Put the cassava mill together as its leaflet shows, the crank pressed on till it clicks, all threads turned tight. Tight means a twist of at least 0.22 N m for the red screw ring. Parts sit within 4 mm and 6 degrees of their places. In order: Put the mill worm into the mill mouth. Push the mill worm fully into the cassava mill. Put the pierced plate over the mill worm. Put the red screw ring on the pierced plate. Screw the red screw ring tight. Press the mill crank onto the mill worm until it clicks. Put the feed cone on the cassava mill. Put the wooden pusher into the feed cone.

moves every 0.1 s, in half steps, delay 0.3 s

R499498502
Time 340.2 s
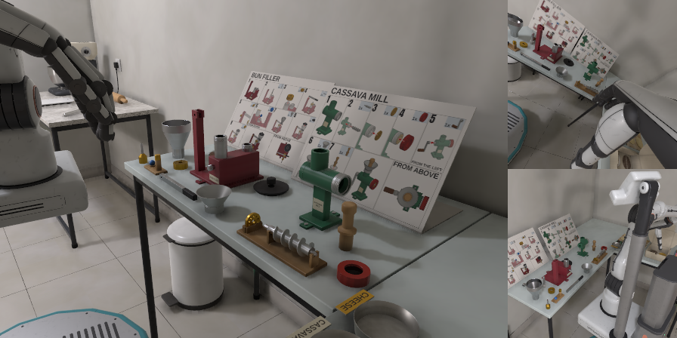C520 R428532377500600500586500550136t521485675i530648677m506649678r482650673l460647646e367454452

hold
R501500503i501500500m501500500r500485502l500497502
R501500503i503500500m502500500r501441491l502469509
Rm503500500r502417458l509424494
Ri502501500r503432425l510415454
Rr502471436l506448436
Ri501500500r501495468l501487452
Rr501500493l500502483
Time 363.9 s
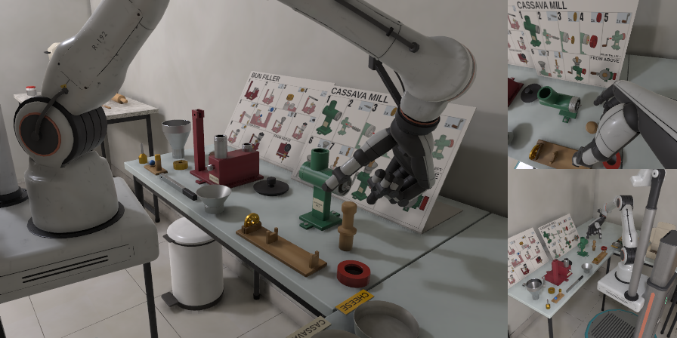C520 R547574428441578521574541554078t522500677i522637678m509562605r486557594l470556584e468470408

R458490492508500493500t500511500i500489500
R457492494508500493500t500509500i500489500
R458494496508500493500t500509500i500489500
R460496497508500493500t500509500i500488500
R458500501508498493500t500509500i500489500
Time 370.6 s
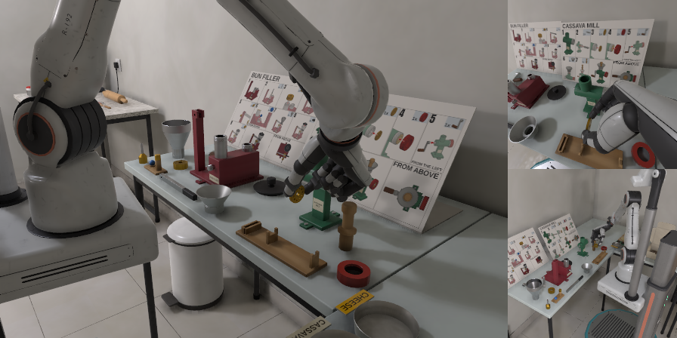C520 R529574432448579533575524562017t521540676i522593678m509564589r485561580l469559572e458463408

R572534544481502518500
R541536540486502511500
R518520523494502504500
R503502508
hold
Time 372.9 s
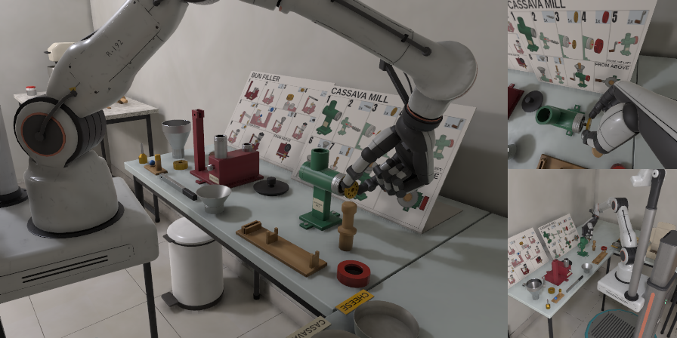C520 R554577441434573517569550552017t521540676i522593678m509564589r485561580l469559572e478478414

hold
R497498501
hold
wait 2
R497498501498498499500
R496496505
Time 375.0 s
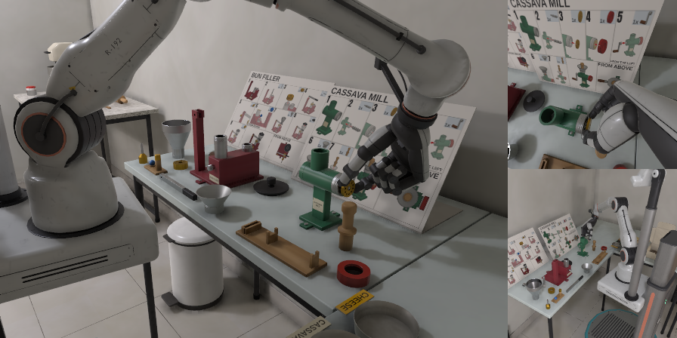C520 R553577442434574516569550553017t521540676i522593678m509564589r485561580l469559572e477477415

R498498499
hold
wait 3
R497498501502500501500
hold
R497500503
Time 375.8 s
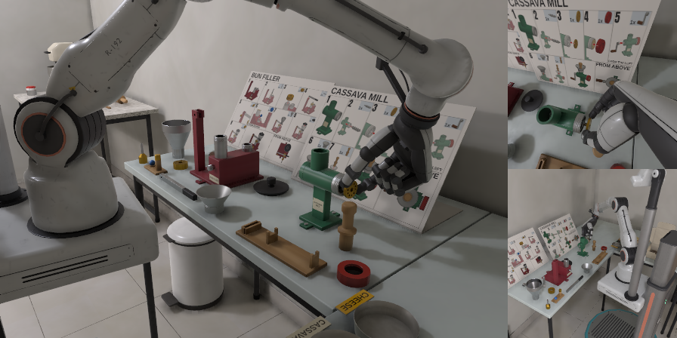C520 R553577442435574516569550552017t521540676i522593678m509564589r485561580l469559572e477477415

hold
R495498502
hold
R497498503
hold
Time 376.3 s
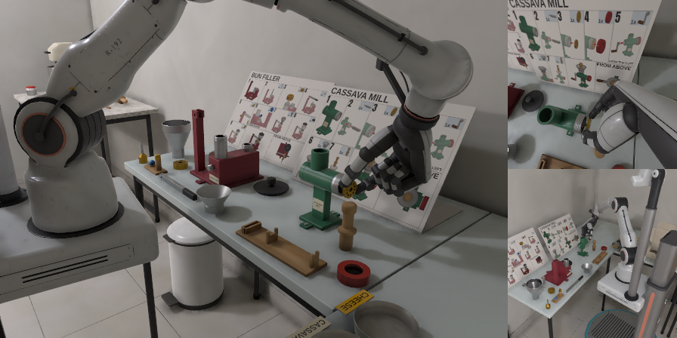C520 R553577442435574516569549553017t521540676i522593678m509564589r485561580l469559572e477477415

hold
hold
R499498497
R501498494
hold
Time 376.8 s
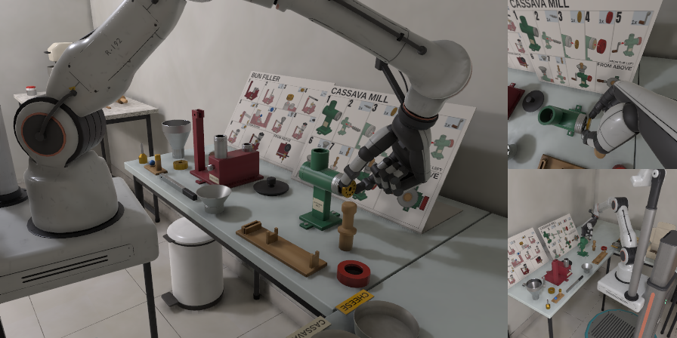C520 R553577442435574516569549553017t521540676i522593678m509564589r485561580l469559572e477477415

hold
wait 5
R497496501
R497494503
hold
R497498503
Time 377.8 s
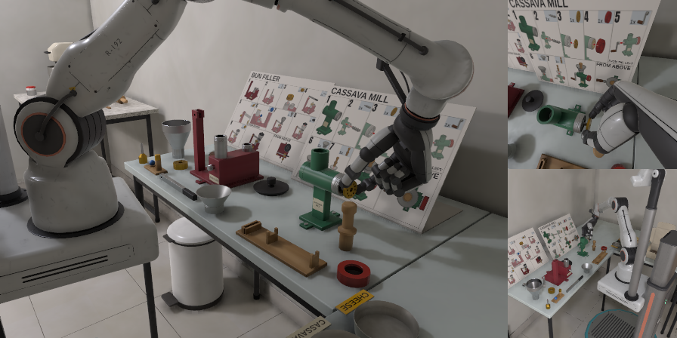C520 R553577442435574516569549553017t521540676i522593678m509564589r485561580l469559572e477477415

hold
R497498503
hold
R497498503
hold
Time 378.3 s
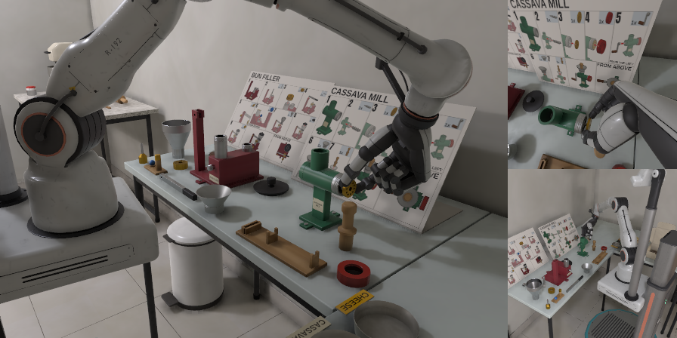C520 R553577442435574516569549553017t521540676i522593678m509564589r485561580l469559572e477477415

hold
hold
R496498500499502502500
hold
R497500501500500500500
hold
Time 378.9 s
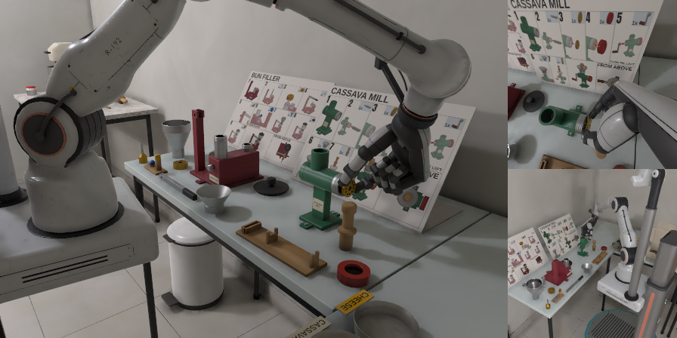C520 R552577443435574516569550553017t521540676i522593678m509564589r485561580l469559572e477477415

hold
hold
R500498496
R503498493498500499500
R502498495
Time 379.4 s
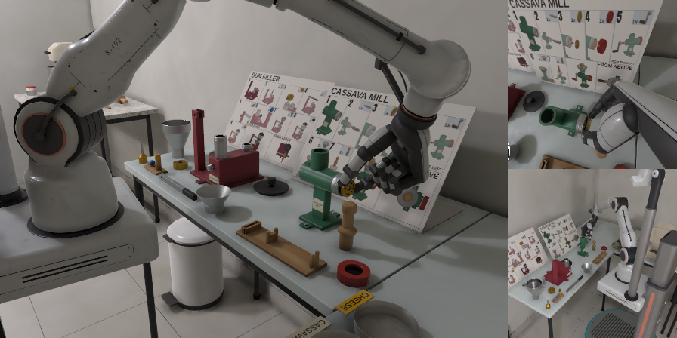C520 R552577443434573517569550552017t521540676i522593678m509564589r485561580l469559572e477477415

hold
R498498499t502512498i501488497
hold
hold
hold
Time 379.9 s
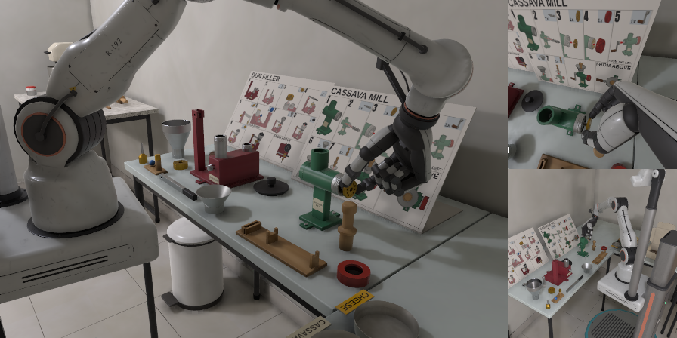C520 R553577442434574516569550552017t521540676i522593678m509564589r485561580l469559572e477477415

hold
R497498501501498498500
hold
R497498503502498501500
hold
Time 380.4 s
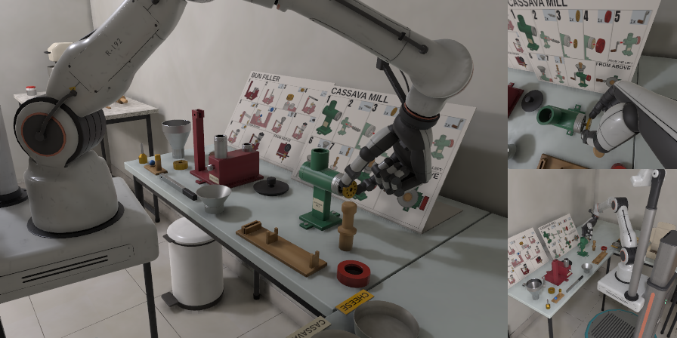C520 R553577442435574516569550552017t522540677i521593678m509564589r485561580l469559572e477477415

R497498501
R495496502
hold
R497498503
hold
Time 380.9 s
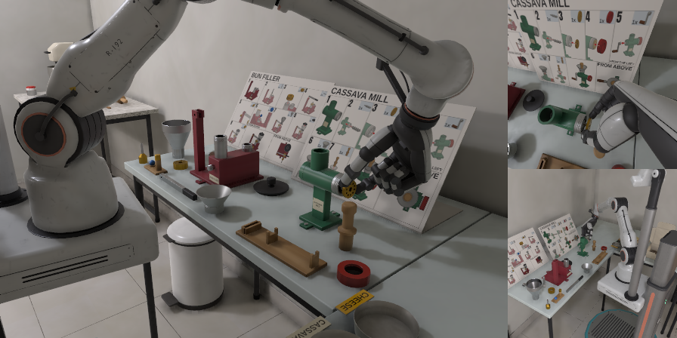C520 R552577442434574516568550553017t522540677i521593678m509564589r485561580l469559572e478477415

hold
hold
R497498503498498499500
R496498505496496498500t500512497
hold
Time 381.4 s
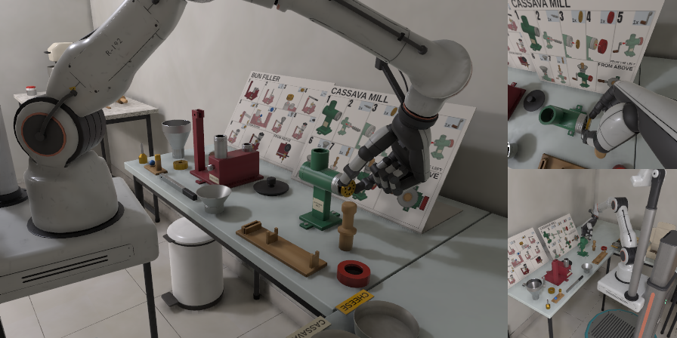C520 R552577443434574516568550553017t522540677i521593678m509564589r485561580l469559572e477477415

hold
hold
R496498500501498498500
R496498500502498501500
R497498503502498501500
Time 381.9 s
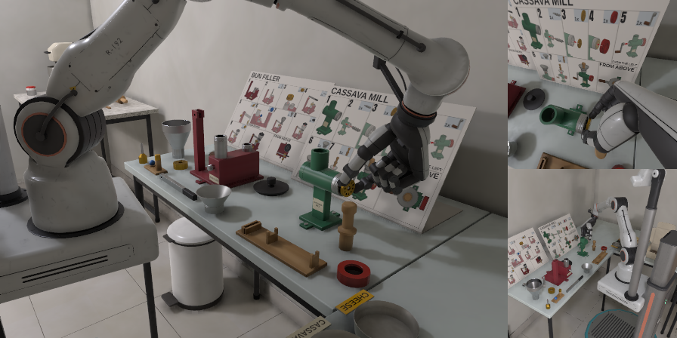C520 R552577443434574513568550554017t522540677i521593678m509564589r485561580l469559572e477477416

R497500503502498501500
hold
Rt501510498i502490498
Rt500506499i501494499
Rt500505499i501495499m500500501r500500501l501500501
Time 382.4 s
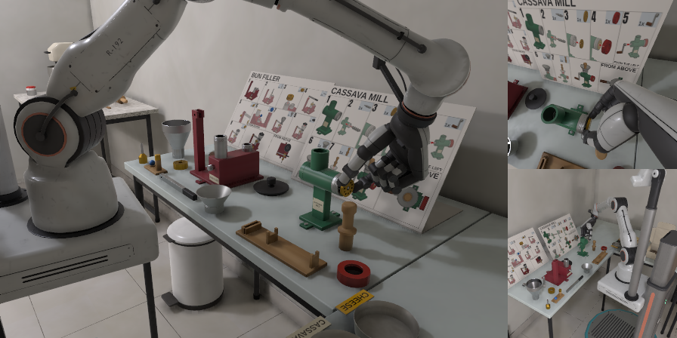C520 R552577444434574513567550556017t521540677i521593678m509564589r485561580l469559572e478477416

Rm500499502l501499501
Rm500499503r500499502l501499502
Rt500504499i500496499m500500502
Rt500501500i500498500m500501499r500500499l500501500
Rt500499500i500501500l500501499
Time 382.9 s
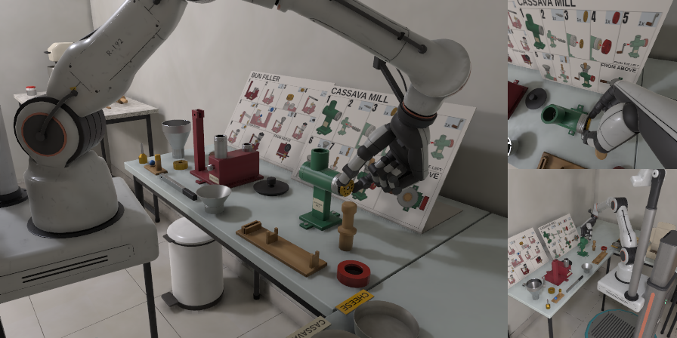C520 R552577444434574513567550556018t521539677i522594678m509563591r486560581l469559574e478477416

Rt500499500i500501500
Rt500498500i500502500
Rt500498500i500502500
Rt500494500i500505500m500499502r500500502l501499501
Rt500496500m500499507r500500505l500500504
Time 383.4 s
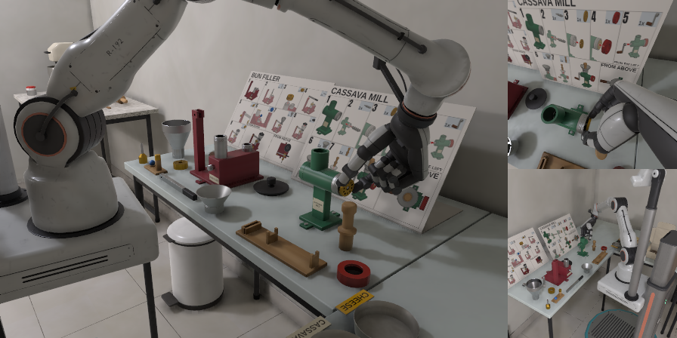C520 R552577444434574513567550556021t521537677i521596678m509564590r486560580l469559573e478477416

Rm500499508r500499505l501497506
Rt501500500m500500509r500496506l500499504
R499498497m499499507r500497506l501497505
R501502492i500499500m500499505r500499507l501499505
R502508486t500504500i500496500m500500504l501499505
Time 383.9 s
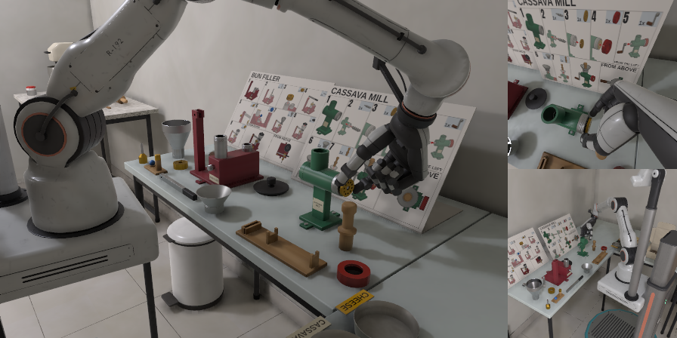C520 R552577444434574513567550556027t521533677i521601678m509562599r486558587l469557579e478477416

R503508484t500509500i500490500
R503502488t500512500i501487500
R502500495t500512500i501487500
Rt500505500i500493500
R498500499t500504500i500496500
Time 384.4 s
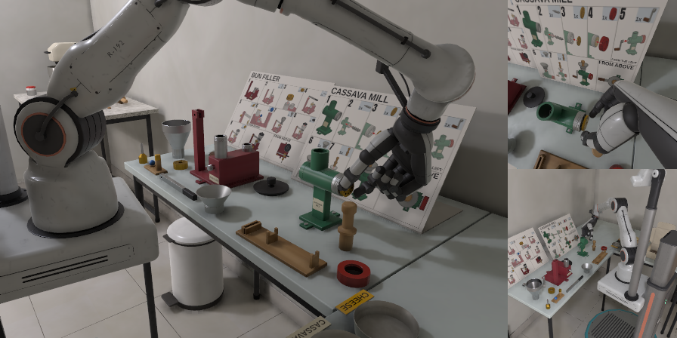C520 R553578441434574513566550556014t521541677i522592679m509562605r486557594l470556585e479479415

R498498499t500502499i500496499
Rt500506498i501492498m500500498r500500498l501500498
Rt500501500i500499500m499500500r500500501l501500500
R497498503t500500501i500503501r500500501
R493500506r500500501l500500501
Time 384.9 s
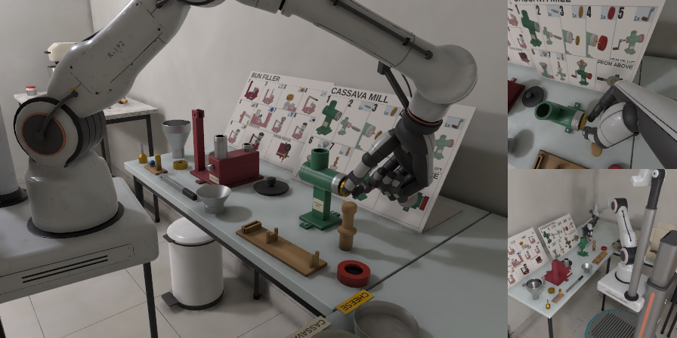C520 R553579440434574513566550556000t522550676i523581678m509562605r486557593l470556584e479479414

R493500506m500500501
R493500506
R493500506
R492498507
R492496507
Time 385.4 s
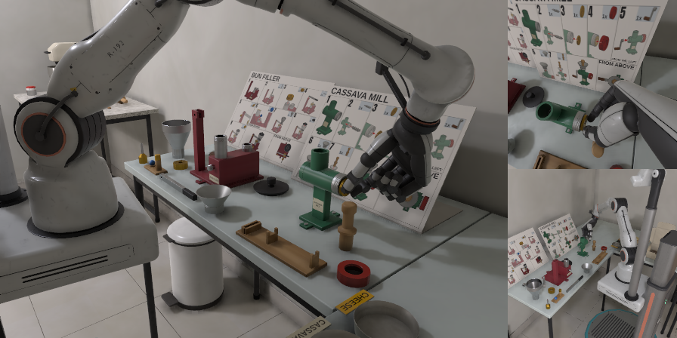C520 R552579441434574513567550556001t522550677i523583678m508562606r486557594l470556585e479478415

R492494507i499501500
R492492507
R492490507
R494490508i500500499
R496490505
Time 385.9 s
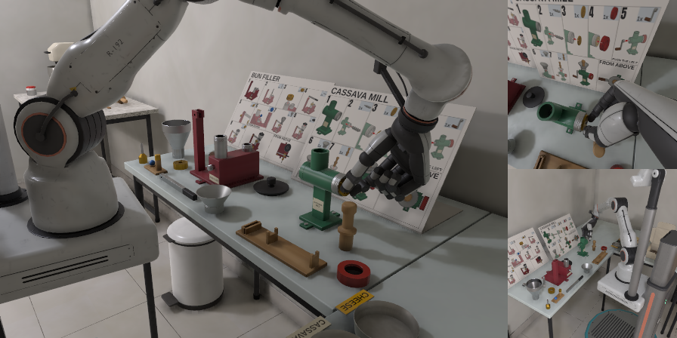C520 R552578442434574513567550555002t521550677i522584679m509562606r486557594l470556585e478477415

R496490505i500499499
R497490503
Ri500497500
hold
Ri501495499
